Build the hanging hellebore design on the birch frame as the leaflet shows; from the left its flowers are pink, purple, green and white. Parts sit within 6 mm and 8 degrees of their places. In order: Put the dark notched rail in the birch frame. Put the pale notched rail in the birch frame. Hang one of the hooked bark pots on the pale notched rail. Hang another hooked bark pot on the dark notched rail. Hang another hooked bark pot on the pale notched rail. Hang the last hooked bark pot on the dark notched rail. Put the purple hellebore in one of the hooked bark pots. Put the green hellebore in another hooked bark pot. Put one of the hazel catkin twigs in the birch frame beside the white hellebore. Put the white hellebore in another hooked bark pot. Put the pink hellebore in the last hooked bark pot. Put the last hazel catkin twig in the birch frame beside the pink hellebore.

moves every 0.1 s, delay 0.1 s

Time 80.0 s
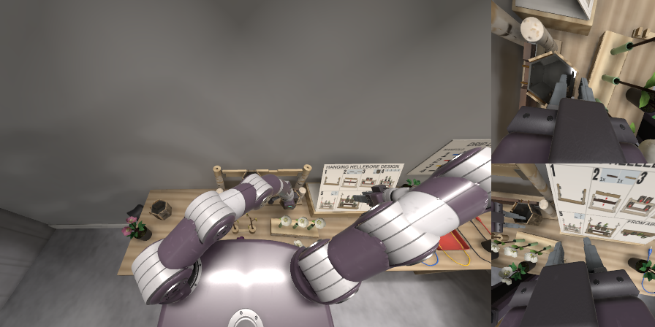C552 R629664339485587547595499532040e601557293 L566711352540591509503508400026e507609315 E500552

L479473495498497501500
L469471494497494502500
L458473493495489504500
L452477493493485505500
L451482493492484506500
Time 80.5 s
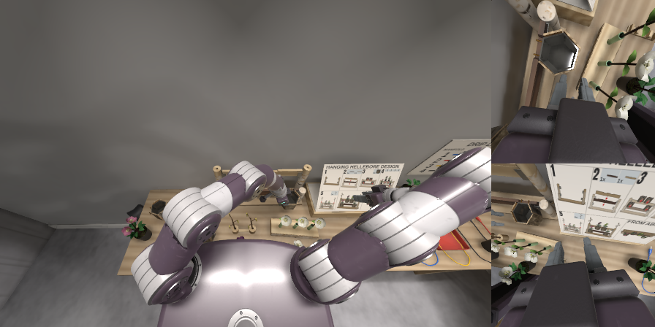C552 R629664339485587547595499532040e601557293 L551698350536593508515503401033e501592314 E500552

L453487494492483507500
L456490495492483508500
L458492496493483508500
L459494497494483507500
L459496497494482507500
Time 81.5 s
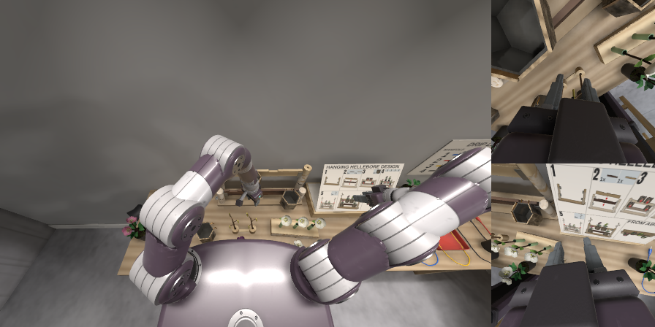C552 R629664339485587547595499532040e602557293 L510692347511599502570494429038e487573319 E500552

L463507500498482507500
L464508501498482508500
L464509502499481508500
L465511503500481507500
L466512502500481507500
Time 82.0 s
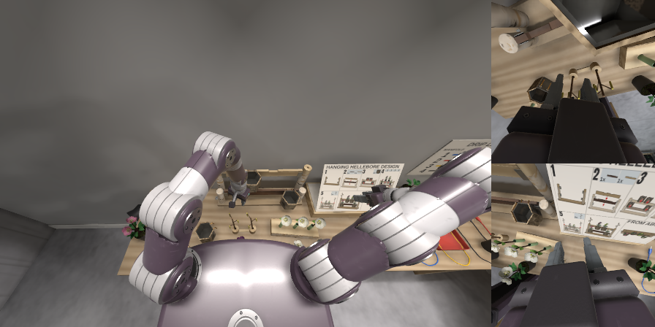C552 R629664339485587547595499532040e602557293 L492696348499600499590501456038e482574324 E500552

L468511502501482507500
L470510503502482507500
L471510503502481506500
L471510503503481506500
L470509503503482506500
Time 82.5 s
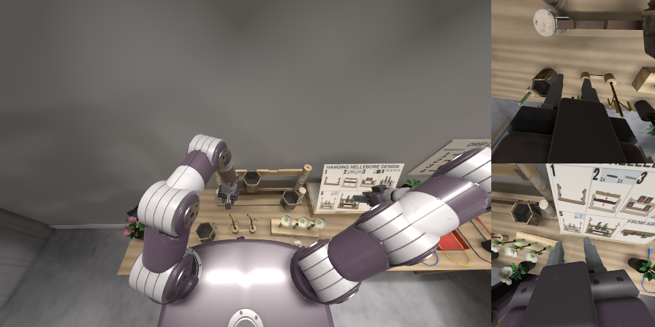C552 R629664339485587547595499532040e602557293 L476702350488599498599511488038e476579328 E500552

L469508504504482506500
L469508504505481506500
L468508504505481506500
L466508504505482505500
L465508504506482505500
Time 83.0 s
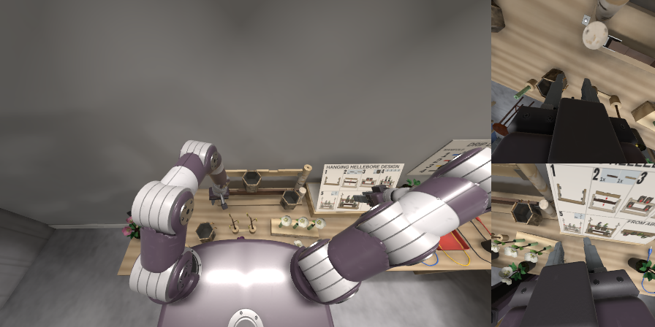C552 R629664339485587547595499532040e602557293 L461707352479598500596520521038e469585328 E500552

L464508504507482504500
L464507505507482504500
L462506505508482504500
L461506505508482504500
L459507505508482504500
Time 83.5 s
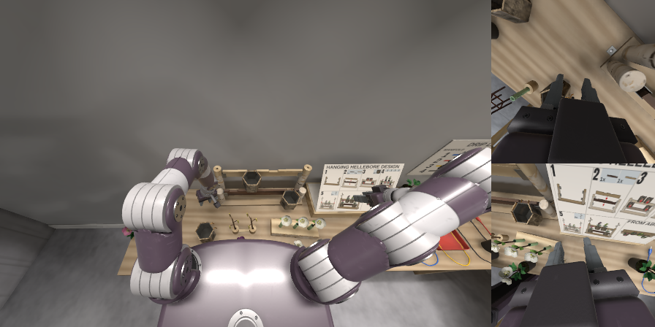C552 R629664339485587547595499532040e602557293 L442711355472596503582522553038e458591327 E500552

L457506506508482503500
L455506506509483503500
L453506506509483503500
L451505506509483503500
L448505507510483502500e472513496
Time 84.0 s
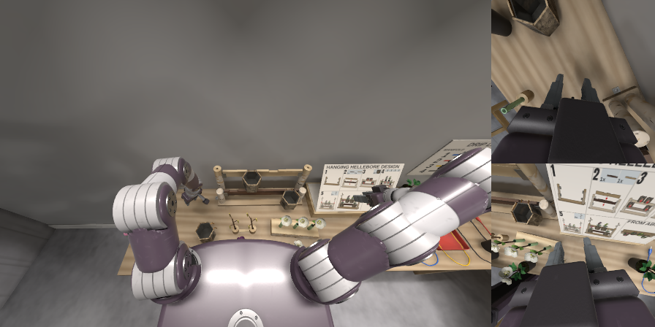C552 R629664339485587547595499532040e602557293 L420715358467594507560516578038e446597324 E500552

L445505508510483502500
L446504507509485502500
L464502505506490502500
hold
hold
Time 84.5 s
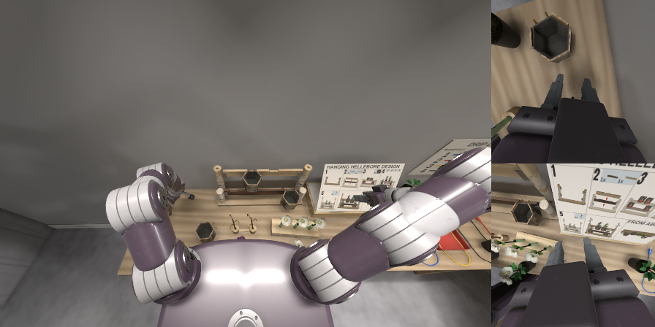C552 R630663339485587547595499532040e603557292 L398716362463592511539505592038e433603323 E500552

L500498499
hold
L495500500501499500500
L478501503503495500500
L461502505505491500500
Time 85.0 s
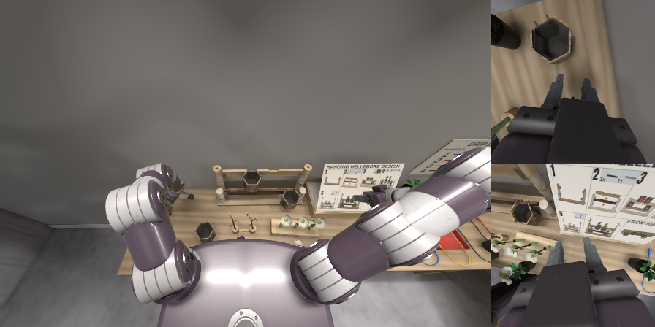C552 R629663339485587547595499532040e602557292 L396716362462592511538505592038e432604322 E500552

L459502505505491501500
L468501503503494501500
L482500501502497501500
hold
hold
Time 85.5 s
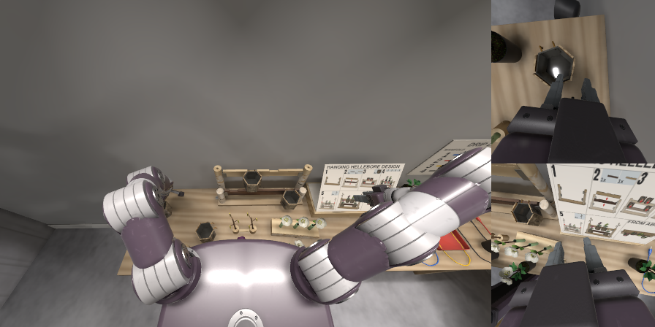C552 R630663339485587547595499532040e603557292 L381717364460591512527499596038e424608322 E500552

hold
L496508500
L491517500500501500500
L489522500500502500500
L489522502
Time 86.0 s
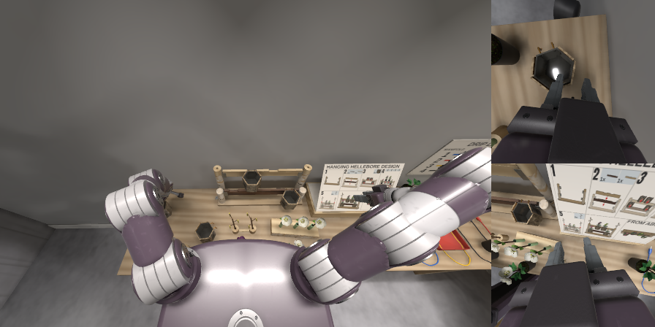C552 R629663339485587547595499532040e602557292 L379722364460591512528500596038e422612322 E500552

L490522502501501500500
L491520502
L492516502
L494513501
L497507500
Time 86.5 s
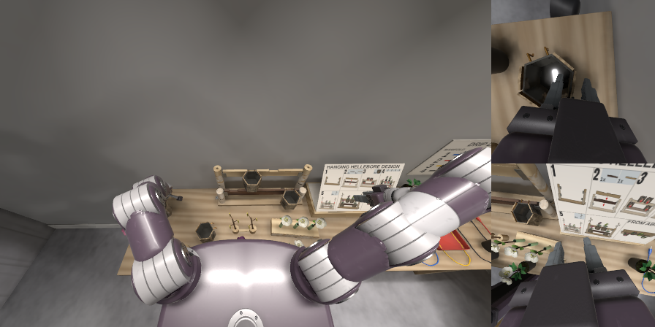C552 R630663339485587547595499532040e602557292 L374732366460591513529499596038e419623323 E500552

hold
hold
hold
hold
L499500499500500500462
hold
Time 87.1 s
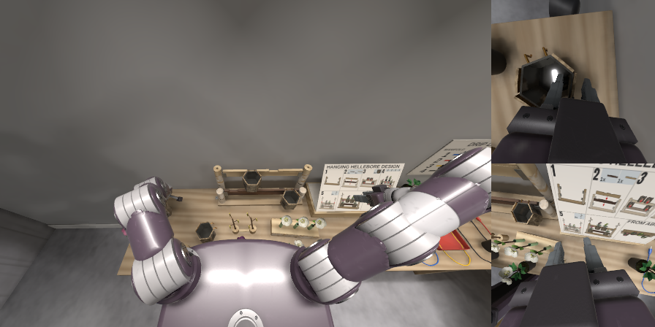C552 R630663339485587547595499532040e602557292 L374733366460591513530499596033e419625323 E500552

hold
hold
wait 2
L500487500
L501474500
L507463501500501500500
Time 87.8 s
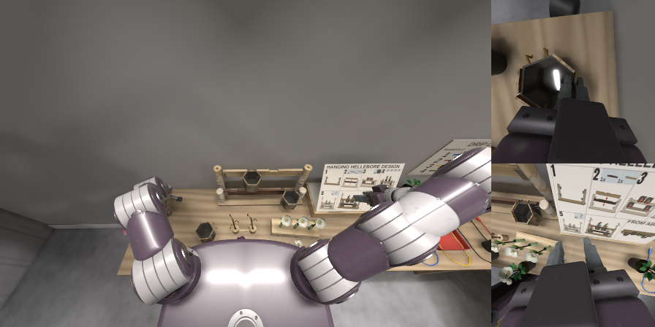C552 R630663339485587547595499532040e602557292 L374732366460591513530499596011e419624323 E500552

L517460500499503499500
L529459502498505499500
L538459503498507499500
Re500500500 L543461503498508498500e522455503
L545462503498509498500
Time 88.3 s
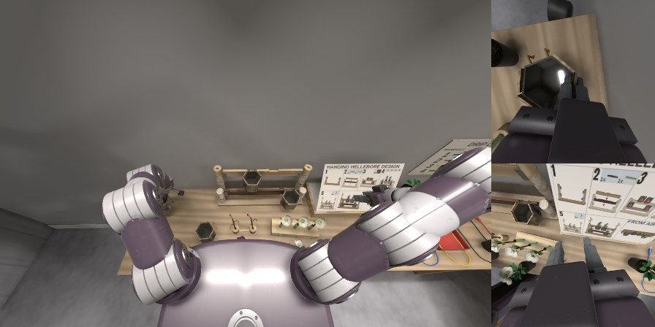C552 R630663339485587547595499532040e602557292 L385712367461591515536500593011e426603322 E500552

L545463502497510498500
L546463502497510498500
L546464501497511497500
L547465501498512497500
L548466500498513497500
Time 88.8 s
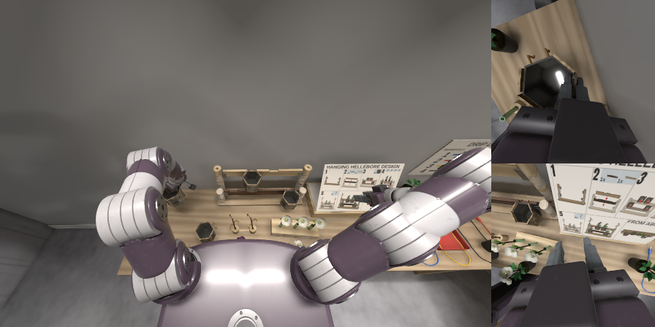C552 R630663339485587547595499532040e602557292 L408693369467592518552502586011e438582321 E500552

L549467500498513498500
L549469499498514498500
L550470499498515498500
L551470498498516497500
L552472497498517497500
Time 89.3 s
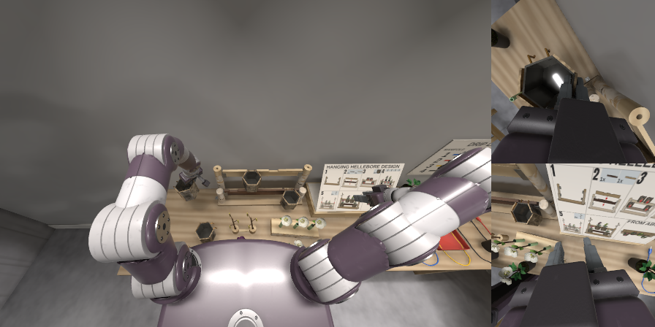C552 R629664339485587547595499532040e602557292 L434677369474594523571502571011e451566316 E500552

L552474496499517498500
L553475495499518498500
L554476494499519498500
L555479494500519498500
L556481493500519498500
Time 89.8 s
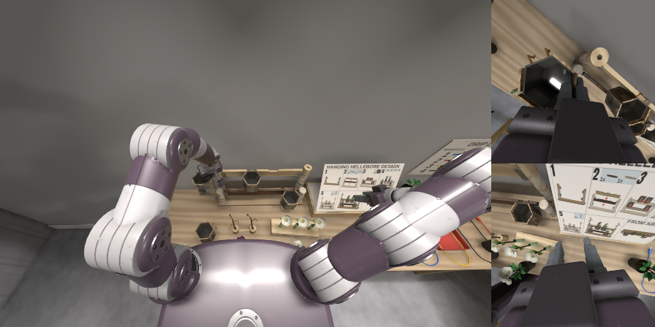C552 R629664339485587547595499532040e602557293 L461663368485595528589501545011e462555309 E500552

L556483491501520499500
L557485490501520499500
L557487489502520499500
L557489488502518499500
L557491488502515499500
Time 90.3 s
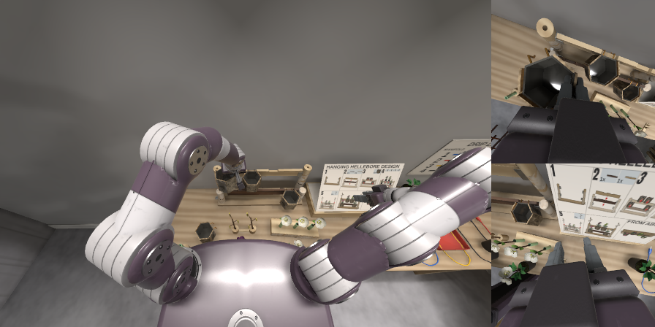C552 R629664339485587547595499532040e602557293 L491655364496594533599500513011e472550302 E500552

L558492488501513499500
L558494489501513499500
L558496491502514499500
L558499492503514500500
L558504494504516500500
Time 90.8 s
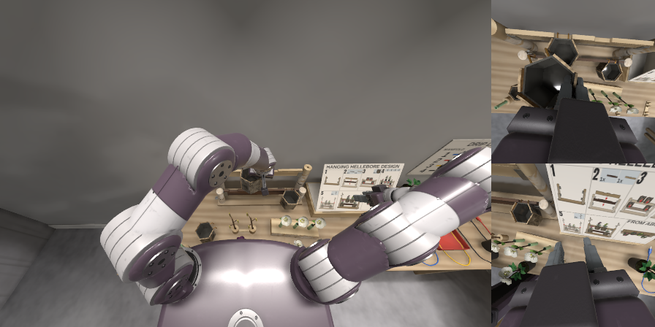C552 R629664339485587547595499532040e601557293 L521652359504593536599500488011e484552299 E500552

L556510499504517500500
L548520506505518500500
L538528513505518500500
L522533519504515500500
L509532523504510499500
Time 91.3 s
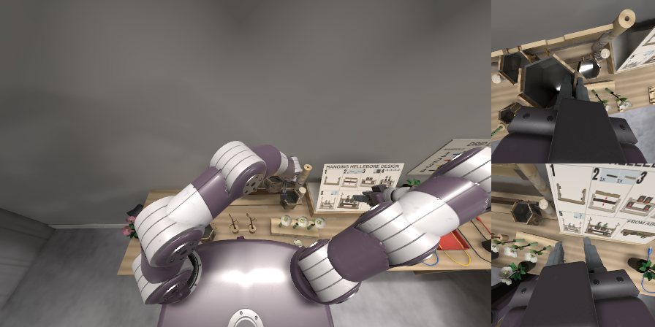C552 R629664339485587547595499532040e601557293 L547661360514591540592504460011e498564303 E500552

L502524523503505499500
L500514519
L499506511
hold
hold
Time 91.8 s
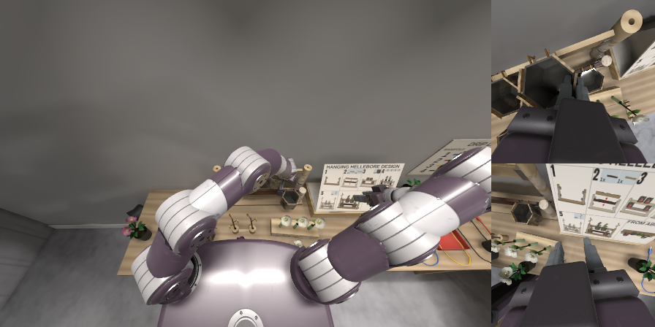C552 R629663339485587547595499532040e601557292 L550672370518589541587505452011e501575310 E500552

hold
hold
hold
L499505501500500501500
L498511503
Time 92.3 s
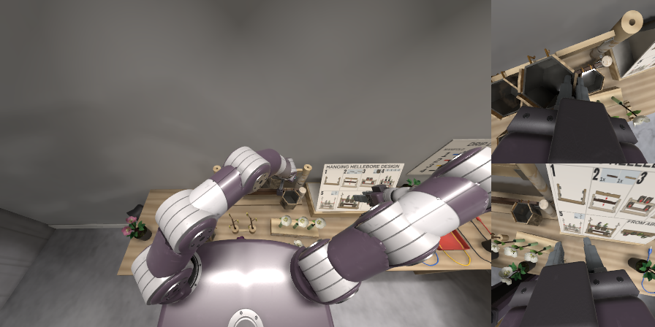C552 R629663339485587547595499532040e601557293 L550672371518589542587505452011e501575311 E500552

L498516502500501501500
L498517501
L498516500
L499512499
L499509499
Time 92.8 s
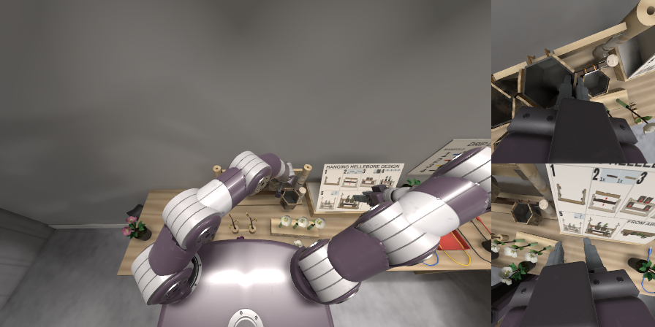C552 R629664339485587547595499532040e601557292 L549681372517590541587506451011e503581313 E500552

L499508499
hold
L499500499
hold
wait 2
L499499499500500500515
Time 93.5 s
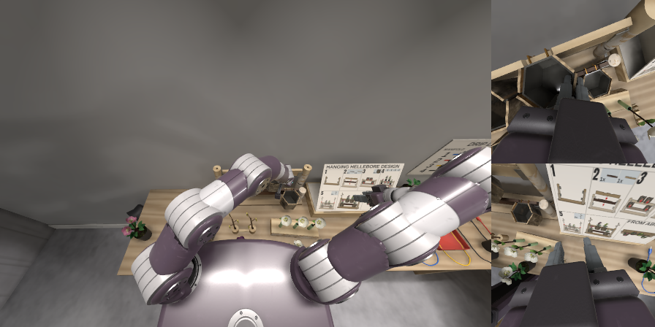C552 R629663339485587547595499532040e601557293 L550684372517590541587506451011e503584313 E500552

hold
hold
hold
L498498498
L497491495
L496484492
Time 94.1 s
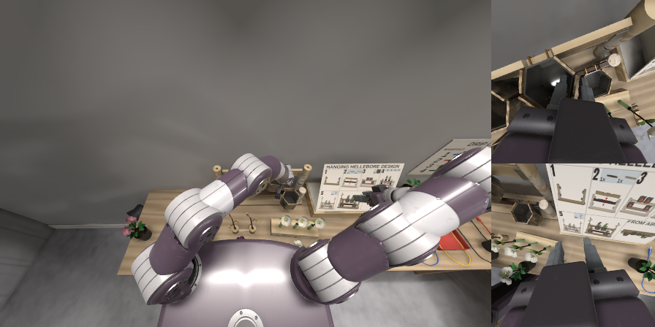C552 R629664339485587547595499532040e601557292 L549684372517590541587506451026e503584313 E500552

L495480490
L493478489500500500514
L487477491
L478478493499500500500
L464483499497499500500
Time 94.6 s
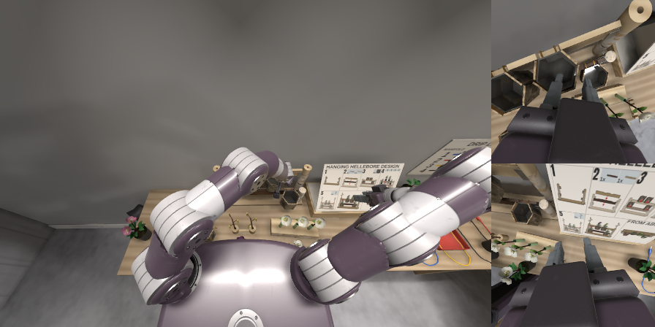C552 R629664339485587547595499532040e601557293 L545673368517589542587506451040e500574310 E500552

L452487504495499500500
L444490506494500500500
L441491506493500501500
L441492505492500501500
L441492505491500501500
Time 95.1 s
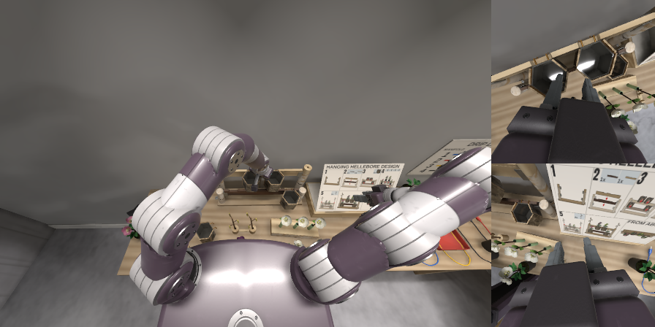C552 R629663339485587547595499532040e601557293 L520667370517593533587502451040e487561313 E500552

L441494504491500501500
L440496502490499501500
L439498501490499501500
L439500500490499501500
L440503499491499501500
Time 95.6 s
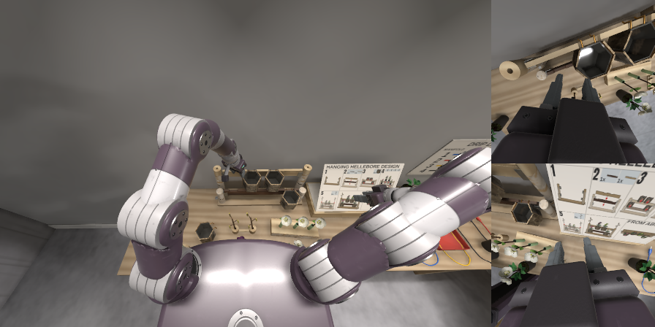C552 R629663339485587547595499532040e602557292 L490665372516597518587494451040e470556318 E500552

L440506498491499501500
L440510496493499501500
L441514494495498501500
L442517493497498501500
L443517492500497501500
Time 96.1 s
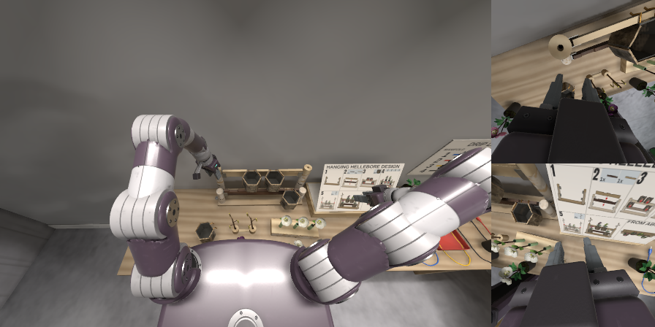C552 R629664339485587547595499532040e602557292 L460670371516599506588489454040e454559322 E500552

L443517492503497501500
Re500501500 L442515492505497501500e466506500
L442512493507497501500
L441510493508496501500
L441508493508497501500
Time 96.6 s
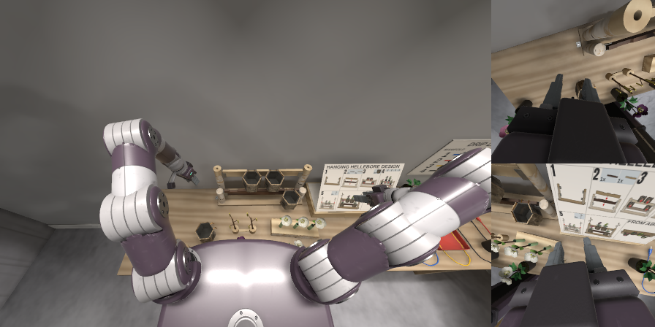C552 R629663339485587547595499532040e602557292 L431677368515598514590492458040e436563323 E500552

L440507492508497501500
L441506492508497500500
L441505493508497500500
L440504493507497501500
L440503492507498501500
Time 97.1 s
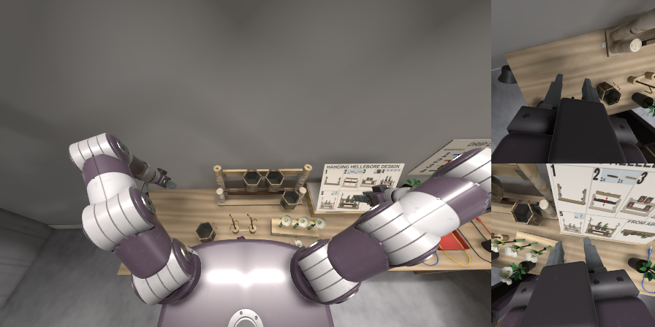C552 R630663339485587547595499532040e602557292 L401681364515595528592497462040e419569316 E500552

L442502492506498500500
L446502492504498500500
L455501493503498501500
L467501494
L482500496
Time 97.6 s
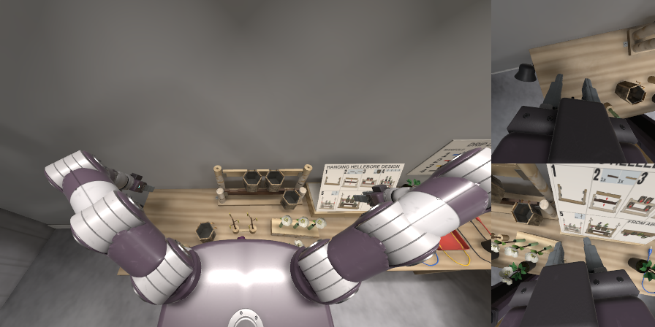C552 R630663339485587547595499532040e603557293 L375682361514593535593500464040e404577310 E500552

hold
hold
hold
hold
hold
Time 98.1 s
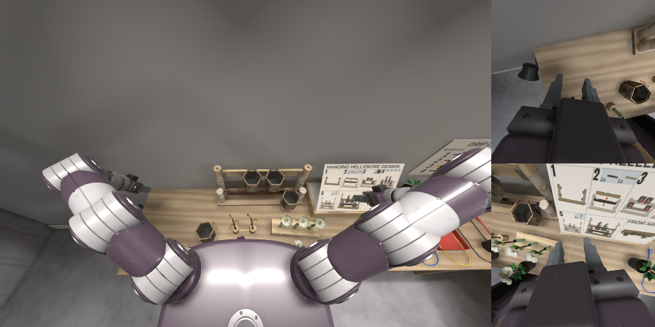C552 R630663339485587547595499532040e602557293 L372682360513593535593501464040e401579309 E500552

B499498500
B494491500
B488480501
B482470501
B477460501
B472453501
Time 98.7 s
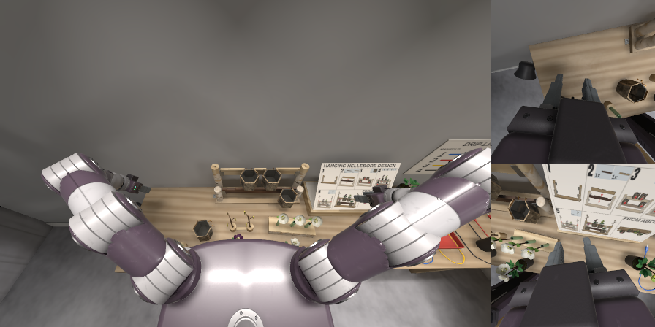C552 R631663338485587547595499532040e605557291 L374683359513593535593500464040e404578307 E500552

B469447501
L500499500 B466444501
B465442502
B466442502
B467444501
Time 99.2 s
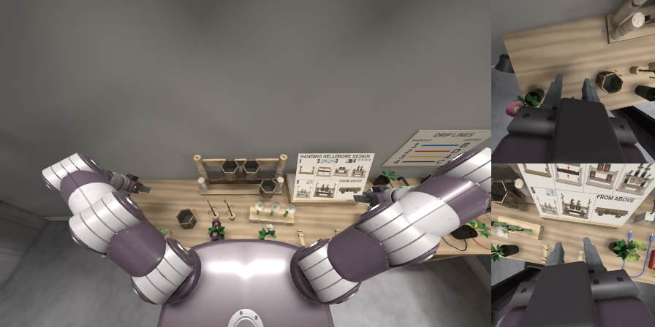C552 R630663339485587547595499532040e602557292 L372682360513593535593501464040e401579309 E500552

B470449501
B474456501
B478464501
B484473501
B490484501
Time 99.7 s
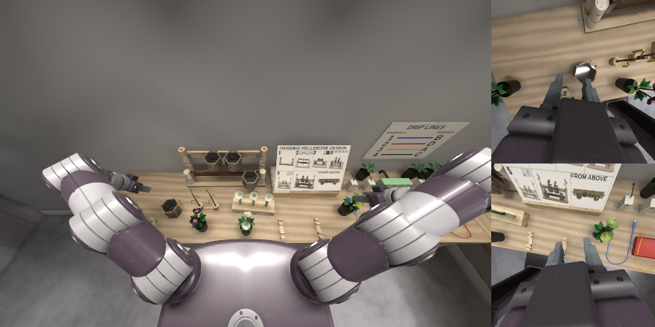C552 R629664339485587547595500532040e600557293 L371681361512593536593501464040e400579310 E500552

hold
hold
hold
hold
hold
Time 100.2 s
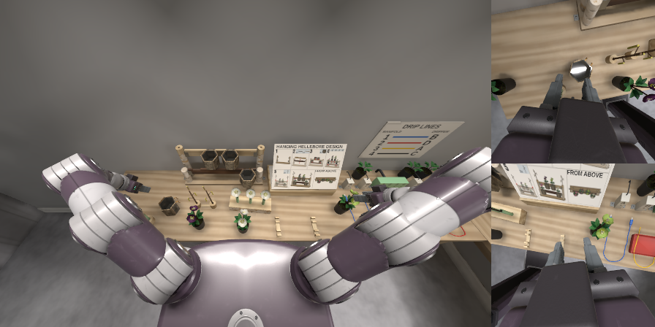C552 R630663339485587547595499532040e603557292 L372682360513593535593500464040e402579309 E500552

hold
hold
hold
hold
L499513499
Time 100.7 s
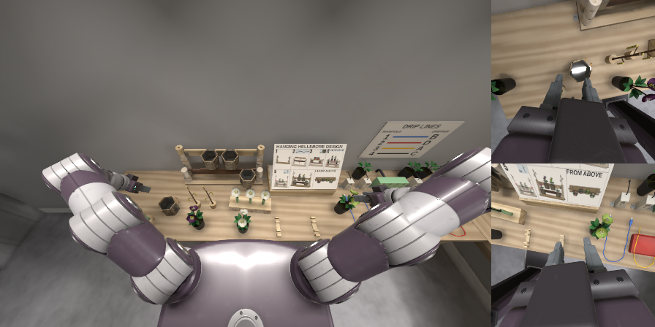C552 R629663339485587547595499532040e602557293 L372682361513593536593501464040e401579309 E500552

L499528498
L498542497
L498549497
L498553497
L498550497
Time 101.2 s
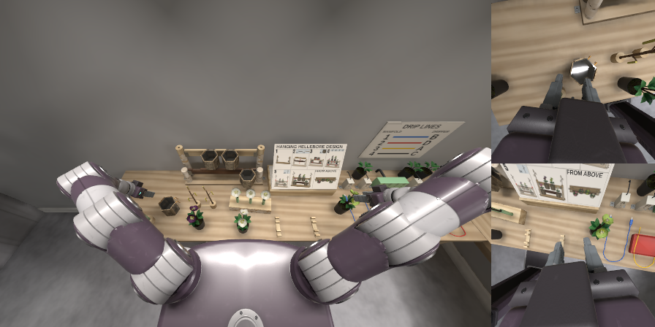C552 R630663339485587547595499532040e602557293 L372698360513593535593500464040e398591311 E500552

L499541497
L499529497
L499515498
L500505499
L500500499
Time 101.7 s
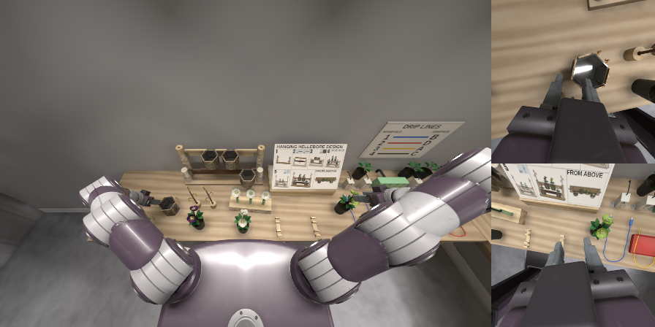C552 R630663339485587547595499532040e602557292 L371717359513593535593500464040e396608312 E500552

hold
L500501500
L502508503500501500500
L504516506500502500500
L504521508500502500500
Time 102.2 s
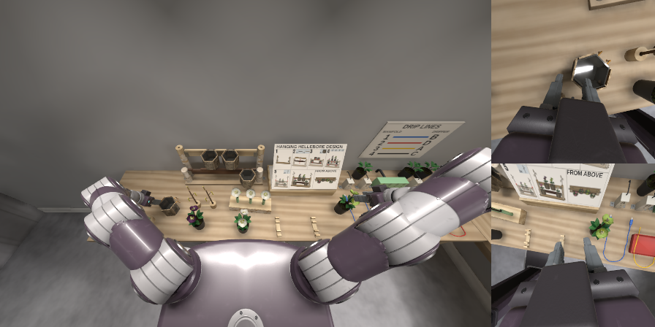C552 R630663339485587547595499532040e602557293 L371718360513593535593500464040e396610313 E500552

L504523509500502500500
L504522508
L504521507
L503518506
L502514505
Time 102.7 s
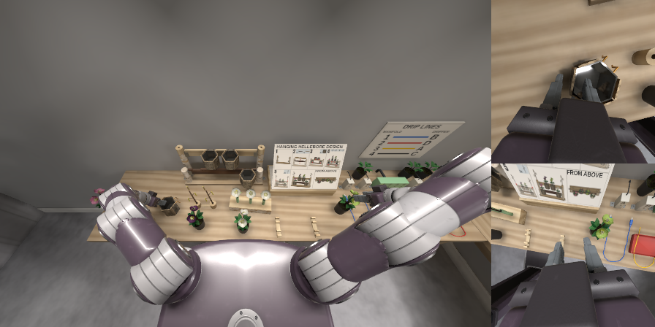C552 R630663339485587547595499532040e602557292 L374730365515593534592500461040e398623315 E500552

L501507502
hold
hold
hold
hold
L500499500500500500460
